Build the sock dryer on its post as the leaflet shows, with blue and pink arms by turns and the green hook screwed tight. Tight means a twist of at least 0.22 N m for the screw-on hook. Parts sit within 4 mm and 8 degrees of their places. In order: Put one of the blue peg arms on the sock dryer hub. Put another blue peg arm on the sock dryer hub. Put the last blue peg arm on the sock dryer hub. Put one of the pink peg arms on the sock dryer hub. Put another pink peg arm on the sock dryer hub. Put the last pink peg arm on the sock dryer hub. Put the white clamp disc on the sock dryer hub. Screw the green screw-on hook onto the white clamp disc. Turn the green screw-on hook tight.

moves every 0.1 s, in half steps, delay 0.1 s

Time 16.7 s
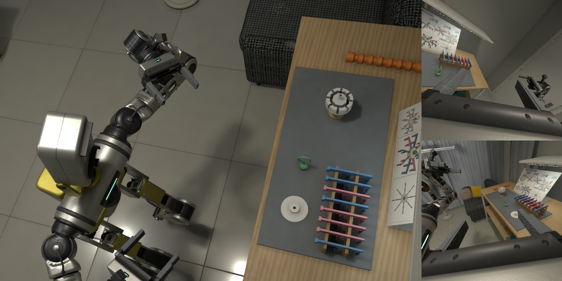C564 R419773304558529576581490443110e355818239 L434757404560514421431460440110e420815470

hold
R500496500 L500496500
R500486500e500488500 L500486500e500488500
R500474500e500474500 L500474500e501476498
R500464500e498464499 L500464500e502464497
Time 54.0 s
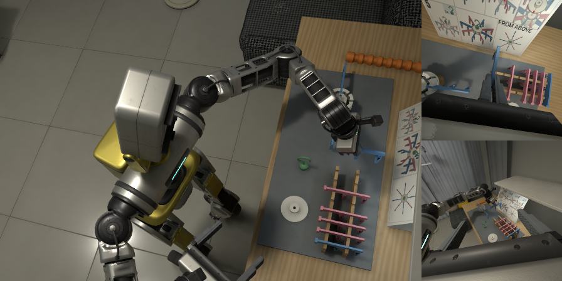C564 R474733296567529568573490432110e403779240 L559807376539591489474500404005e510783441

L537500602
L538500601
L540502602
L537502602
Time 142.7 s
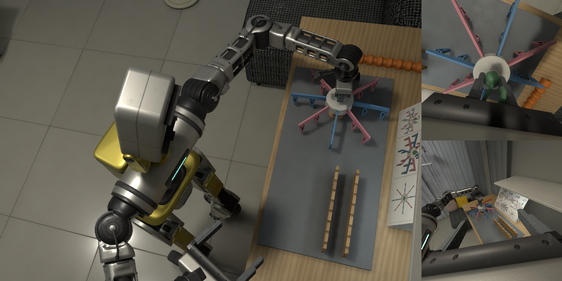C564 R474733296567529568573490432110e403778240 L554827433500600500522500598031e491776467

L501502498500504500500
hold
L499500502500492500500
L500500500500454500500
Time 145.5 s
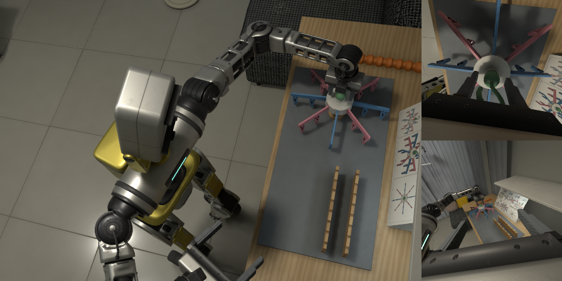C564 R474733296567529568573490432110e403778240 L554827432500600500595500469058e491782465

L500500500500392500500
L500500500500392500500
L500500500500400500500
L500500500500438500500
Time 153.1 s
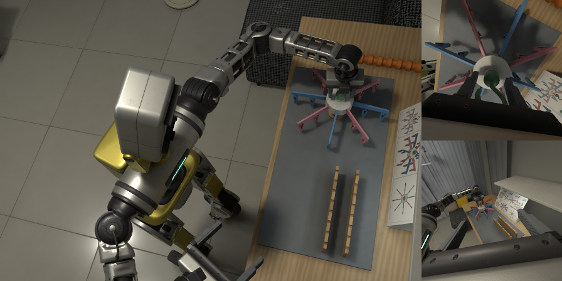C564 R474733296567529568573490432110e403778240 L554828432500600500600500498058e490783465

L500500500500392500500
L500500500500400500500
L500500500500438500500
hold
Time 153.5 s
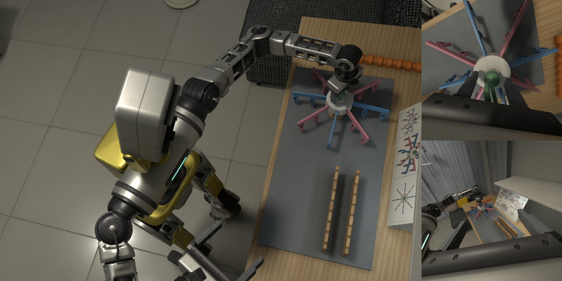C564 R474733296567529568573490432110e403778240 L554828432500600500574500567058e491785465

hold
L500500500500500500460
L500500500500500500460
L500500500500500500460
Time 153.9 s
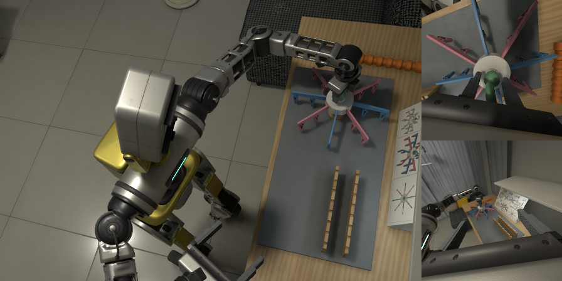C564 R474733296567529568573490432110e403778240 L554828432500600500571500570033e491785464

L500500500500500500490
L500500500500500500490
L500500500500500500490
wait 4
L500500500500546500500
L500500500500590500500
L500500500500604500500e501490503
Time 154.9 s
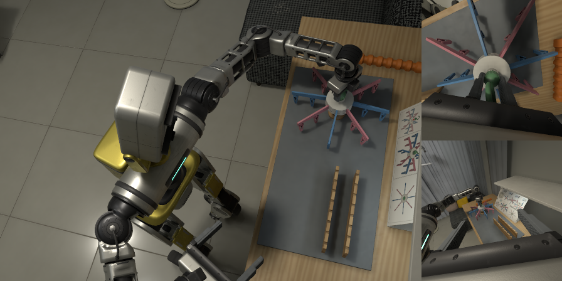C564 R474733296567529568573490432110e403778240 L554828432500600500581500559031e491785465

L500500500500606500500
L500500500500608500500
L500500500501608498500
L500500500501606498500
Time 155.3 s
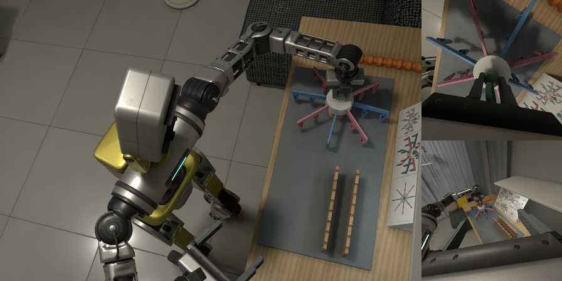C564 R474733296567529568573490432110e403778240 L554828432500600500598500483031e491782465

L500500500500606500500
L502500501500608500500
L503500499501608498500
L501500498501606498500e500500500
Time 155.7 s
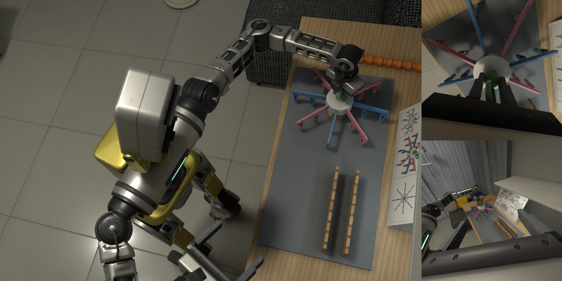C564 R474733296567529568573490432110e403778240 L554828432499600500555500416031e491780466

L501500498501606498500
L501500498501606498500
L503500499498608499500
L503500499498608499500
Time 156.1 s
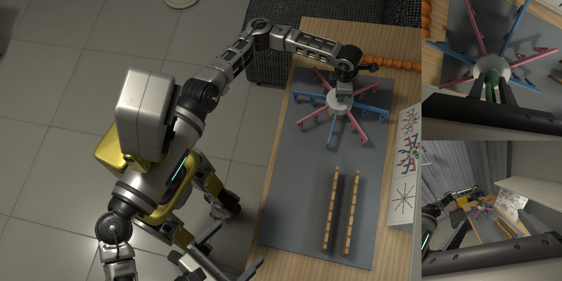C564 R474733296567529568573490432110e403779240 L554828433500600500477500403031e491779466

L501500498501606498500
L501500498501606498500
L501500498498608499500
L501500498498608499500
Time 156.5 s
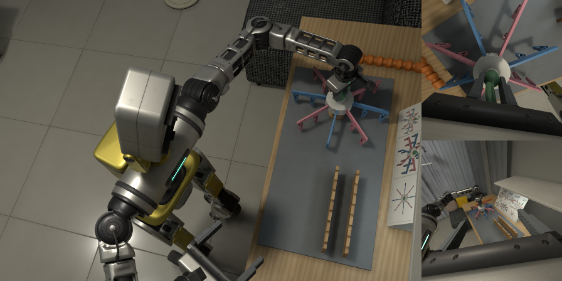C564 R474733296567529568573490432110e403779240 L554828433500600500413500450031e491777467

L501500498500606500500
L502500497500606500500
L501500498500608500500
L499500497498608499500
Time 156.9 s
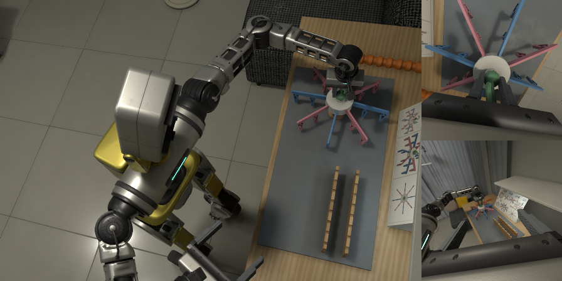C564 R474733296567529568573490432110e403779240 L554828433500600500404500529031e491777467

L499500497498606499500
L499500497500606500500
L499500497500608500500
L499500497500608500500
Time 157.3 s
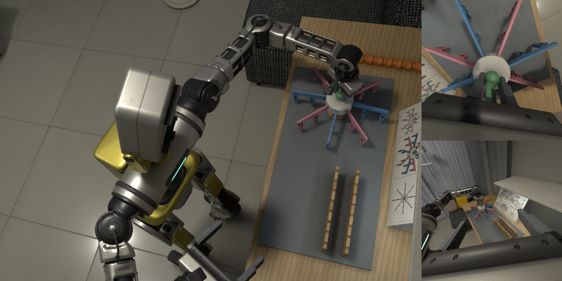C564 R474733296567529568573490432110e403779240 L554828433500600500455500589031e491776467

L499500497499600502500
L499500497499568502500
L498500499498534499527
L498500499498514499500
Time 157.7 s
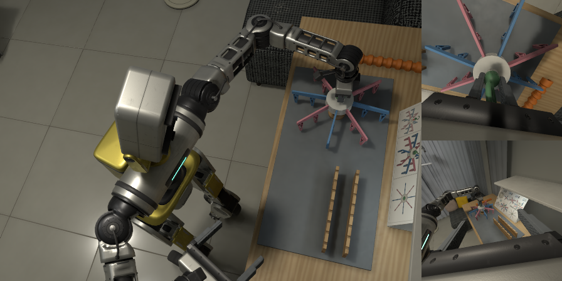C564 R474733296567529568573490432110e403779240 L554828432500600501523499597031e491776467

hold
hold
L502500501499492502500
L500500500500456500500
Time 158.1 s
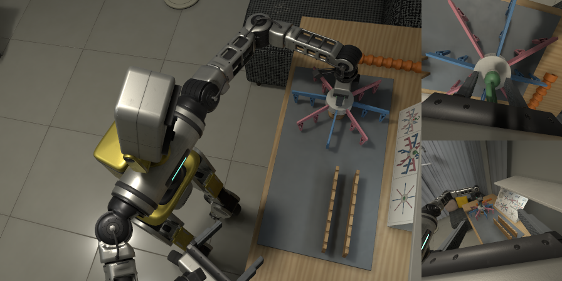C564 R474733296567529568573490432110e403779240 L554828432501600500529500596058e491775467

L500500500500416500500
L500500500500398500500e502510497
L500500500500394500500
L500502500500394500500
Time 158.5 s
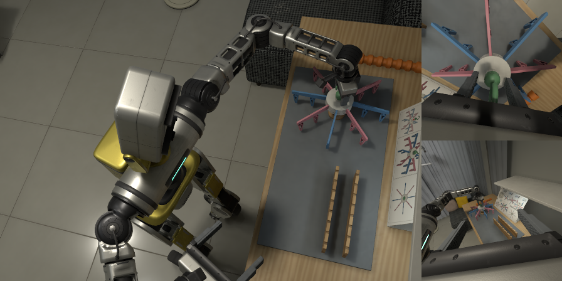C564 R474733296567529568573490432110e403778240 L554828432500600500476500597058e491776467

L500500500500394500500
L500500500500396500500
L500500500498396499500
L500500500498394499500
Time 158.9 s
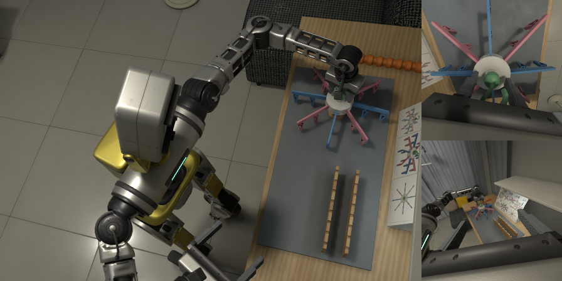C564 R474733296567529568573490432110e403778240 L554828432500600500414500550058e491777467

L500498500500394500500
L500500500499396502500
L500500500500396500500e498512499
L500500500500394500500
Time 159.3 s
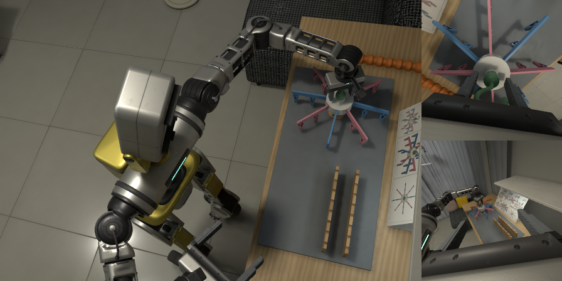C564 R474733296567529568573490432110e403778240 L554828432500600500404500473058e491777467

L500500500500394500500
L502500501500394500500
L500500500500396500500
L500500500500396500500
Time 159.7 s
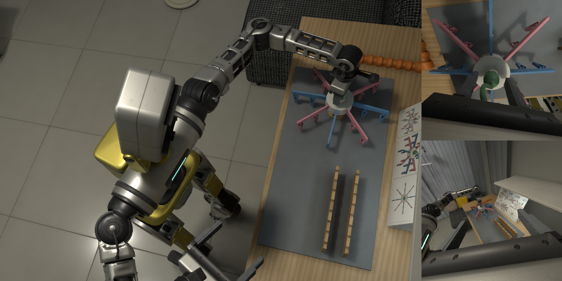C564 R474733296567529568573490432110e403778240 L554828432500600500454500411058e491779466

L500500500500402500500
L500500500500438500500
hold
hold
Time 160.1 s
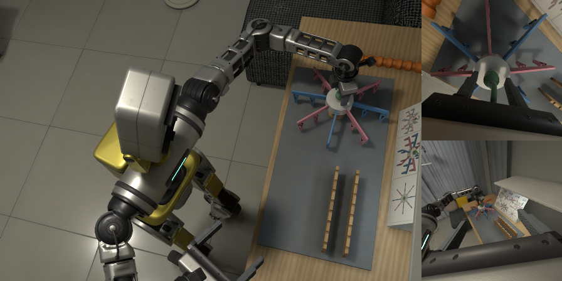C564 R474733296567529568573490432110e403778240 L554828432500600500518500402058e491779466

L500500500500500500460
L500500500500500500460
L500500500500500500460
L500500500500502500490
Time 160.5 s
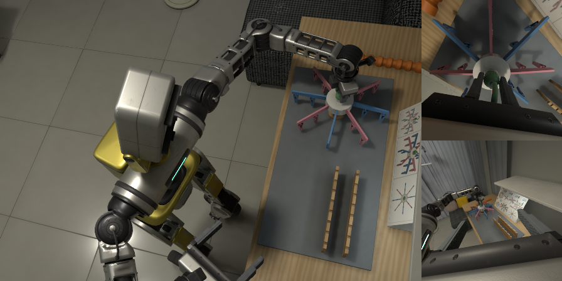C564 R474733296567529568573490432110e403779240 L554828433500600500519500402031e491779466

L500500500500502500490
L500500500500500500490
hold
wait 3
L499502497500544500500
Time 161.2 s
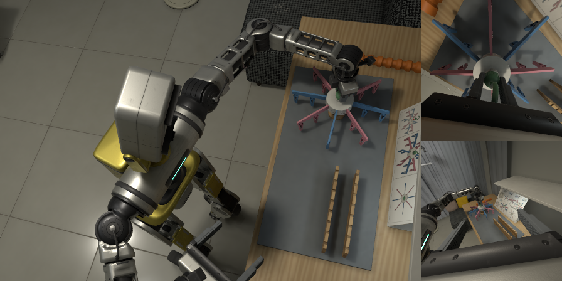C564 R474733296567529568573490432110e403779240 L554828433500600500519500402031e491779466

L499502497500588500500
L500502500500602500500
L500502500500604500500
L500502500500604500500
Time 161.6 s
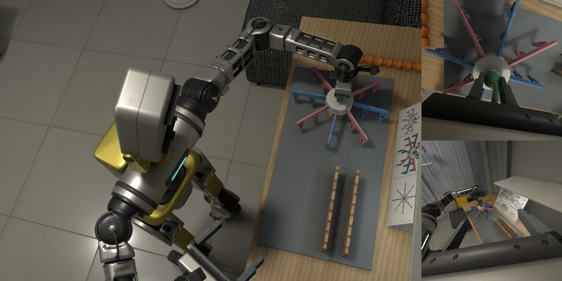C564 R474733296567529568573490432110e403778240 L554828432500600500467500406031e491778466

L500502500500604500500
L500502500500604500500
L501502498500604500500
L501502498500604500500e501504498
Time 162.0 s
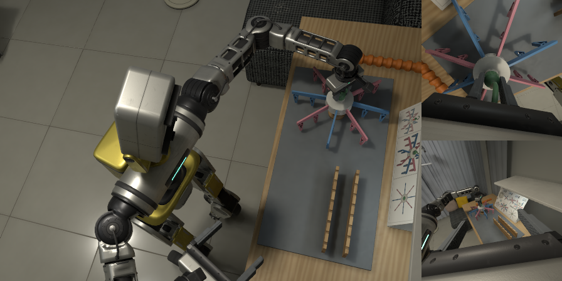C564 R474733296567529568573490432110e403779240 L554828432500600500409500458031e491777467

L500502500500604500500
L500502500500604500500
L501502498500604500500
L501502498500604500500
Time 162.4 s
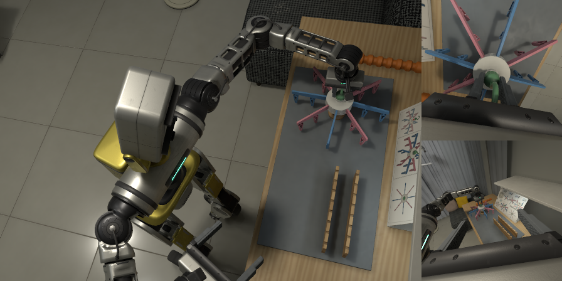C564 R474733296567529568573490432110e403779240 L554828432500600500406500535031e491777467

L501502498500604500500
L501502498498604499500
L501502498498604499500
L501502498500604500500
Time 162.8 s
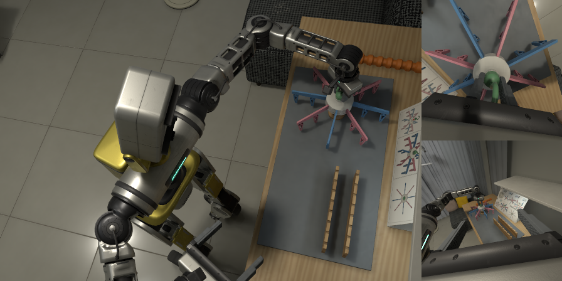C564 R474733296567529568573490432110e403779240 L554828433500600500459500591031e491776467

L501502498500598500500
L501502498498568499500
L501502498498534499527
L501502498500514500500
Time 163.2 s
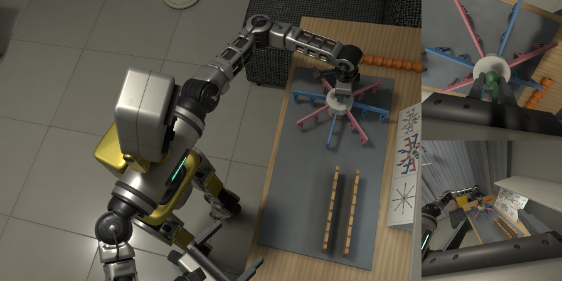C564 R474733296567529568573490432110e403779240 L554828433500600500525500597031e491775467

hold
hold
L500498500498490499500
L500498500498454499500
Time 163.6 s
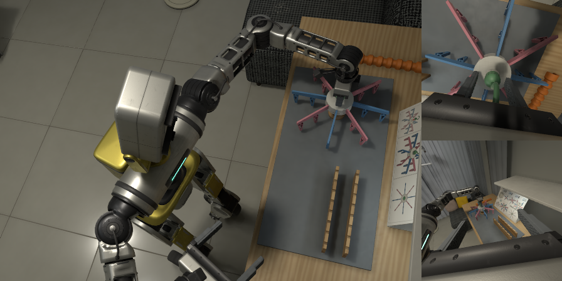C564 R474733296567529568573490432110e403779240 L554828432500600500531500595058e491776467

L500500500500414500500
L500500500500396500500e502512497
L500500500500394500500
L499500502500394500500
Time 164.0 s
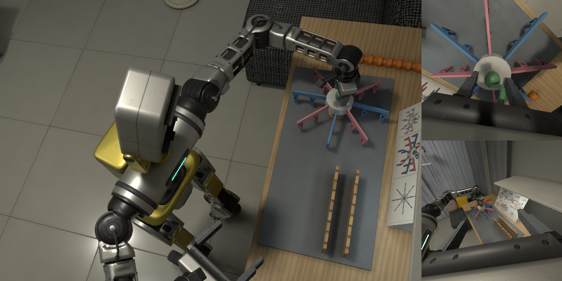C564 R474733296567529568573490432110e403778240 L554828432500600500477500597058e491776467

L500500500500394500500
L500500500500394500500
L500500500500392500500
L500500500500392500500
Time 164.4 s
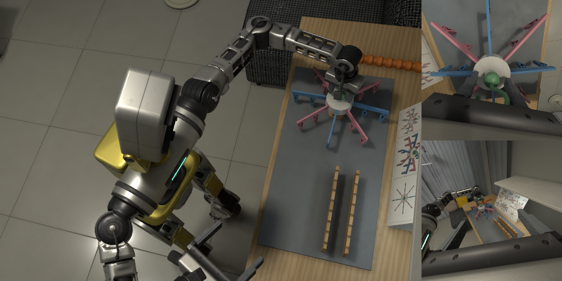C564 R474733296567529568573490432110e403778240 L554828432500600500414500551058e491777467

L501500498498394499500
L500500500498394499500
L500500500500394500500
L500500500500394500500
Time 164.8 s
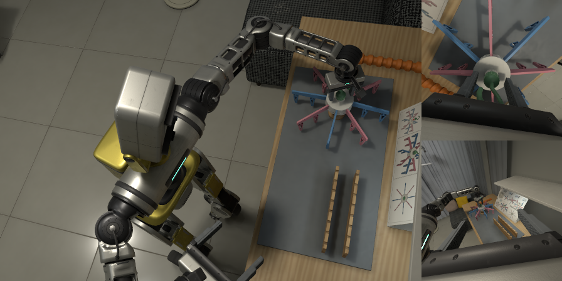C564 R474733296567529568573490432110e403779240 L554828432500600500404500471058e490777467

L500500500500394500500
L500500500500392500500e498510499
L500500500500392500500
L502500501500394500500
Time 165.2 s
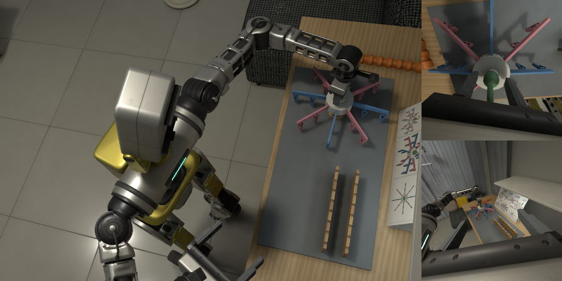C564 R474733296567529568573490432110e403778240 L554828432500600500455500411058e491778466

L500500500500394500500
L500500500500394500500
L500500500500394500500
L500500500498394499500e498510499
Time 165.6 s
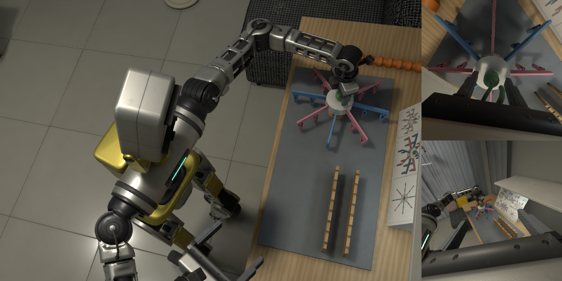C564 R474733296567529568573490432110e403778240 L554828432500600500534500406058e491780466

L500500500500394500500
L500500500500392500500
L500500500500392500500
L500500500500394500500
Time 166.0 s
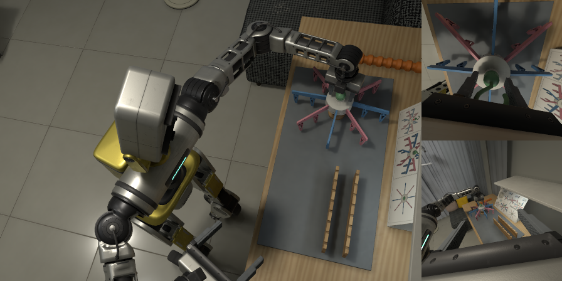C564 R474733296567529568573490432110e403778240 L554828432500600500592500461058e491782466

L500500500500394500500
L500500500500394500500e501514496
L500500500500402500500
L500500500500438500500
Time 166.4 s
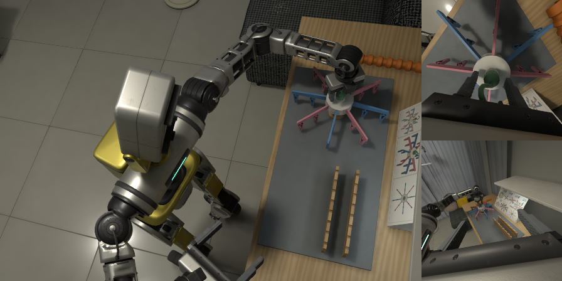C564 R474733296567529568573490432110e403778240 L554828432500600500592500540058e491784465

hold
hold
L498502499500500500460
L500502500500500500460
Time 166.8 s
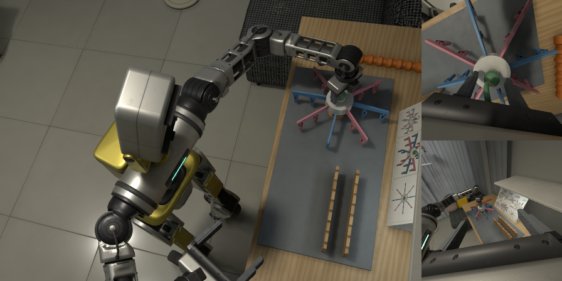C564 R474733296567529568573490432110e403778240 L554828432500600501578500563058e491785464

L500500500500500500460
L500500500500500500490
L500498500500500500490
L500498500500500500490
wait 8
L499498502500546500500
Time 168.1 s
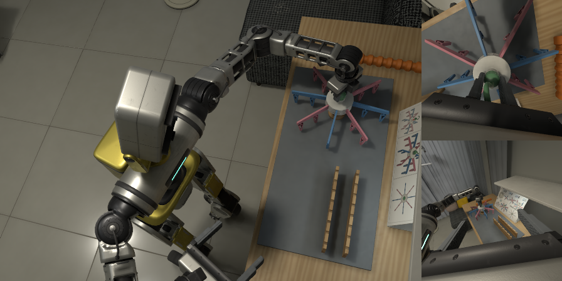C564 R474733296567529568573490432110e403778240 L554828432500600500577500563031e491785465

L499498502500592500500
L500498500500606500500
L500498500500606500500e502492501
L500498500500606500500
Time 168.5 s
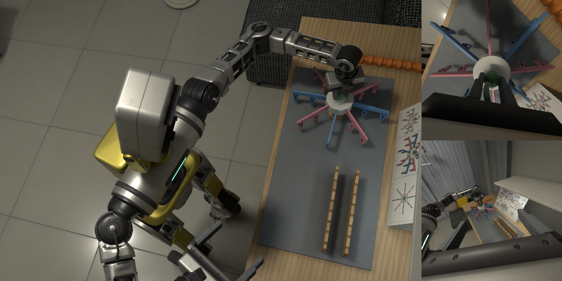C564 R474733296567529568573490432110e403778240 L554828432500600500600500504031e491782465

L500498500500606500500
L500498500500606500500
L500498500500608500500
L500498500501608498500
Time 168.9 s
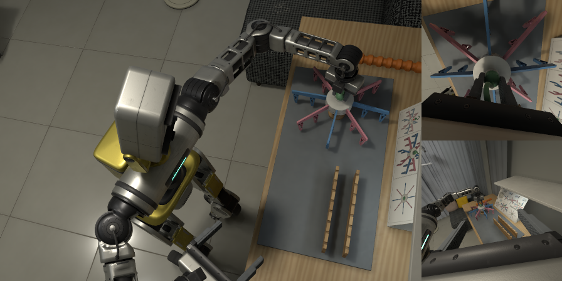C564 R474733296567529568573490432110e403778240 L554828432500600500572500430031e491780466

L500498500501606498500
L502498501500606500500e500500500
L502498501500608500500
L501498498501608498500
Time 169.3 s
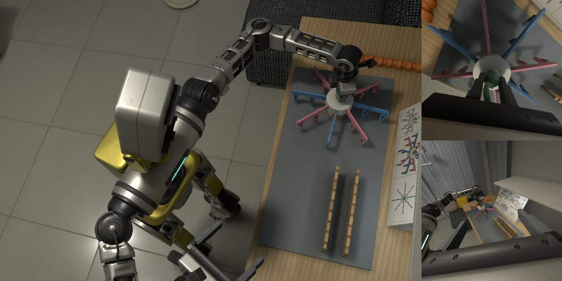C564 R474733296567529568573490432110e403779240 L554828433499600500488500401031e491779466

L501498498501608498500
L501498498500608500500
L501498498500606500500
L501498498498606499500
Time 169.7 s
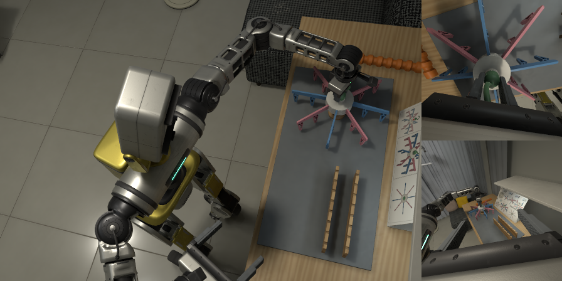C564 R474733296567529568573490432110e403779240 L554828433500600500426500433031e491778466

L501498498498608499500
L501498498498608499500
L501498498500602500500
L501496498500582500500
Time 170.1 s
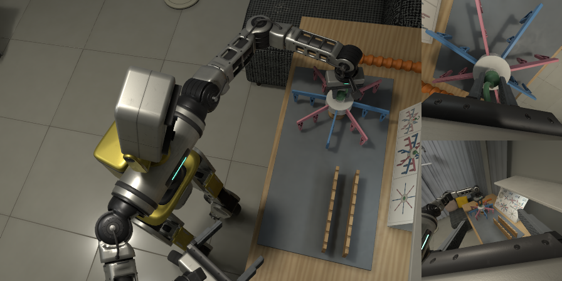C564 R474733296567529568573490432110e403779240 L554828433500600500400500508031e491777467

L499496497498562499500
L499496497498552499500
L499496497500550500500
L499496497500550500500
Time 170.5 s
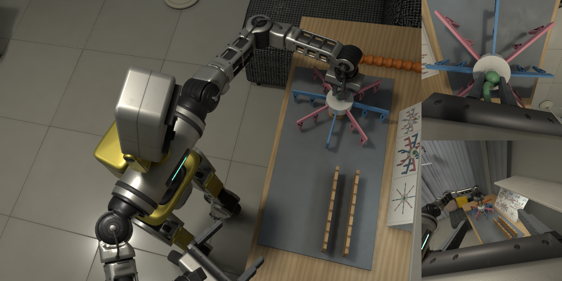C564 R475733296567529568573490432110e403779240 L554828433500600500415500552031e491776467

L498496499498546499500
L500496500500530500500
hold
hold
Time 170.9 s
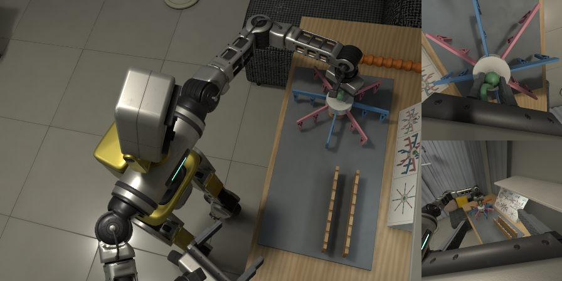C564 R474733296567529568573490432110e403779240 L554828432499600500431500572031e491776467

hold
L502498501501502498530
hold
hold
L500500500500500500500
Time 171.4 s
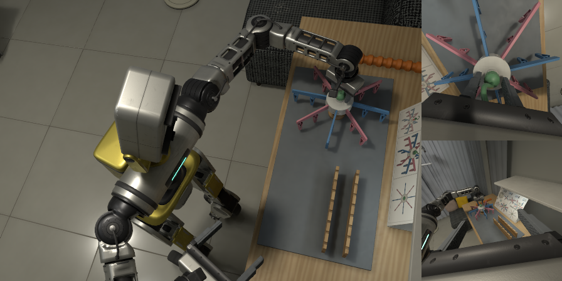C564 R474733296567529568573490432110e403779240 L554828432500600500431500573060e491776467

L500494500
L499482502
L499460502
L500434500
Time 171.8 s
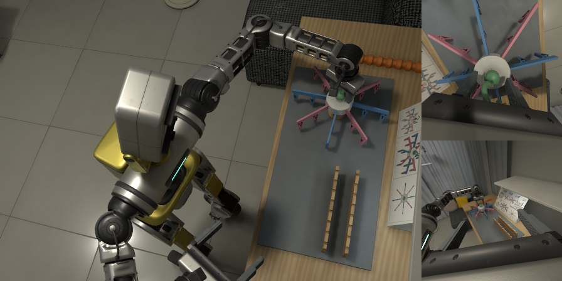C564 R474733296567529568573490432110e403779240 L554826432500600500431500573060e491776467

L498414499
L496402499
L475416495
L439448487500500500500
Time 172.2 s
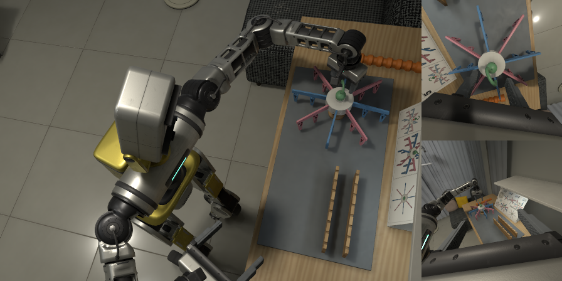C564 R474733296567529568573490432110e403779240 L554808432500600500431500573060e493775465

L417474483e427366550
L417490480
L434500484
L458504491
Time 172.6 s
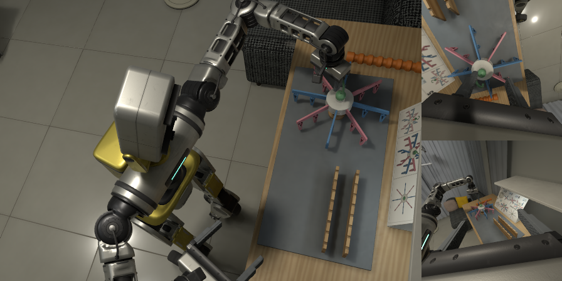C564 R474733296567529568573490432110e403778240 L539800429501600501431500573060e481753472

L476502496
L488500499
L494500498
L498500499
